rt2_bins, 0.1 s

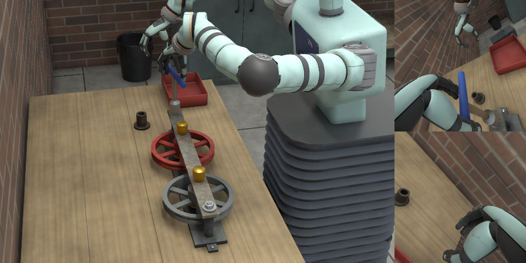R 507 -299 172, 0 0 -100, 100 0 0, 39, tips 13 13 104, 18 65 105, 3 65 105. L 492 -32 219, -1 0 -100, -56 83 0, 56, tips 15 -6 106, 17 -75 106, 4 -75 105. Base. Camera 741 1433 970, -18 -83 -53, -98 21 0

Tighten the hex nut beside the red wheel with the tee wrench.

0 128 128 128 128 128 128 132 128 128 128 128 128 128 128 128 128 128 127 128 127 127 164 129 128 130 129 128 126 128 128 127 128 128 128 128
